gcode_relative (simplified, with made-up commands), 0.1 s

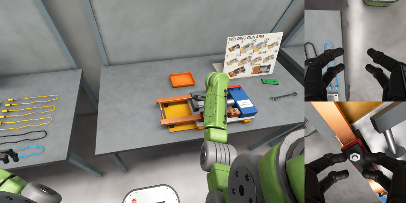R 459 -381 101, -9 -15 -98, 87 -50 0, 25, tips 18 -21 130, 18 20 130, -18 20 131, -18 -20 131. L 303 534 183, 0 0 -100, -100 0 0, 45, tips 18 31 147, 18 -30 147, -18 -30 147, -18 30 147. Base. Head -9 54. Camera 105 -10 796, 57 -9 -81, -15 -99 0

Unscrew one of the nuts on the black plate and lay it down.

T1 G91 G1 X0.0 Y0.0 Z0.0 A0.0 B0.0 C0.0 S25.6
T2 G91 G1 X0.0 Y0.0 Z0.0 A0.0 B0.0 C0.0 S45.5
